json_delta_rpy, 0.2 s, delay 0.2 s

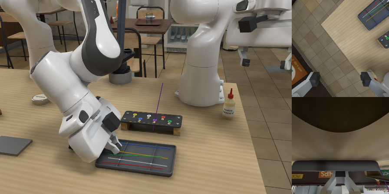R 476 229 22, -12 60 -79, -98 -19 0, 0. L 338 549 245, 36 0 -93, -47 -87 -18, 80. Camera 973 519 431, -84 -34 -42, -38 93 -1

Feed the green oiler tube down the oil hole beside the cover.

{"right": {"position": {"x": -0.2, "y": 0.2, "z": 17.2}}}
